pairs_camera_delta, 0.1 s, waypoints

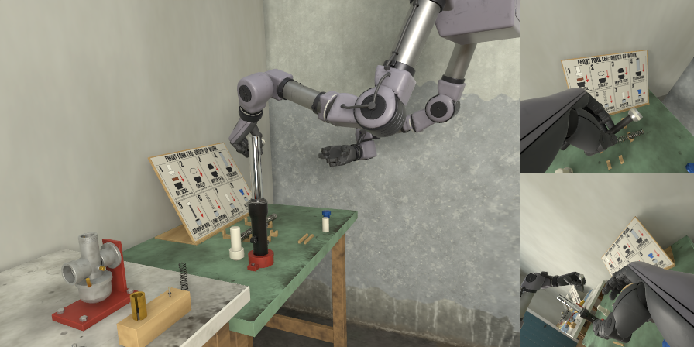R 263 -69 1347, -29 19 -94, -95 0 30, 44, tips 15 17 124, 23 76 126, 5 76 125, -11 40 66, -27 37 60. L -13 -66 1129, 44 73 52, 85 -15 -50, 6, tips 15 -37 124, 21 -59 125, 5 -58 125, -12 -43 56, -28 -40 51. Base. Camera 415, -6 -98 -18

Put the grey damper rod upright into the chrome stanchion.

R: position x=+0 y=+0 z=+0 rotation rx=-0.3 ry=-0.5 rz=-0.1 grip=+1 thumb thumb_x=+0 thumb_y=-1 thumb_z=+0 index index_x=+0 index_y=+0 index_z=+0 middle middle_x=+0 middle_y=+0 middle_z=+1 ring ring_x=+0 ring_y=+1 ring_z=-1 little little_x=+0 little_y=+0 little_z=-1 | L: position x=-13 y=-51 z=-19 rotation rx=+7.0 ry=+0.8 rz=-7.0 grip=-6 thumb thumb_x=+3 thumb_y=-21 thumb_z=-8 index index_x=-1 index_y=+11 index_z=-4 middle middle_x=+0 middle_y=+10 middle_z=-5 ring ring_x=+0 ring_y=+0 ring_z=+0 little little_x=+0 little_y=+0 little_z=+0 | base forward=+0 left=+0 turn_left=+0.0
